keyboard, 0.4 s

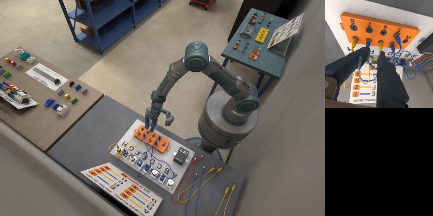R -15 1121 557, -17 85 -49, 81 -16 -56, 24. Base. Camera 1254, 4 84 55, 100 -5 0

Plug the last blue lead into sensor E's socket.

> d63 r38 s47 k4 q2 l14 z14
